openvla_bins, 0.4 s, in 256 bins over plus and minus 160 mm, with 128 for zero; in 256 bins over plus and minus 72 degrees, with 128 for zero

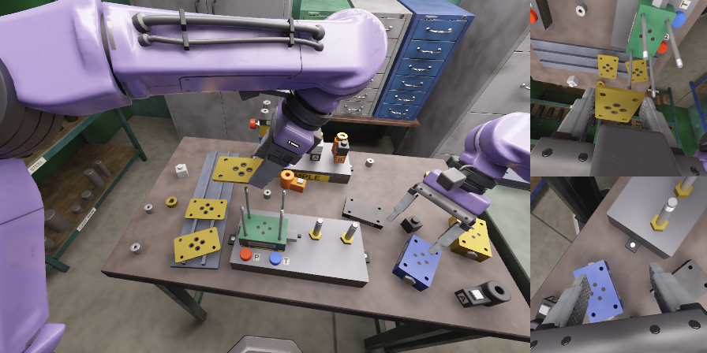R 302 111 451, -38 79 47, -60 -60 53, 78. L -7 -19 398, -47 55 69, -11 74 -66, 61. Base. Camera 516, 0 -67 -74

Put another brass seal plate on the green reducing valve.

159 143 142 128 119 119 211 147 153 122 128 129 129 139 128 128 128
